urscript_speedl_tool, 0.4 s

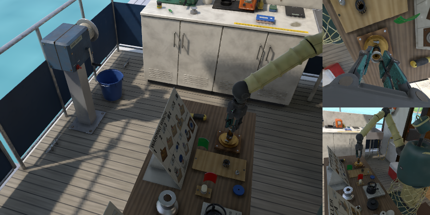R 366 1000 949, -1 100 0, -63 0 78, 28. Camera 1960, 0 68 74, 100 0 0

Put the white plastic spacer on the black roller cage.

speedl(in_tool([-0.002, 0.001, 0.083, 0.00, 0.00, 0.00]), a=5)
rq_move(255)
